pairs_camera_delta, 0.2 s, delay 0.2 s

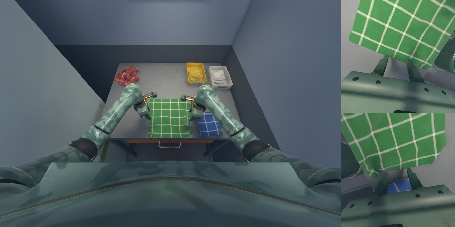R 126 10 686, -13 45 88, 8 -88 46, 48. L -133 2 694, 18 45 87, 21 85 -48, 50. Base. Head 0 60. Camera 1465, 0 -50 -87

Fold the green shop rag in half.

R: position x=-4 y=-13 z=+19 rotation rx=-2.4 ry=-1.2 rz=+0.5 | L: position x=-1 y=-12 z=+19 rotation rx=-0.7 ry=+5.6 rz=+11.4 | base forward=+0 left=+0 turn_left=+0.0
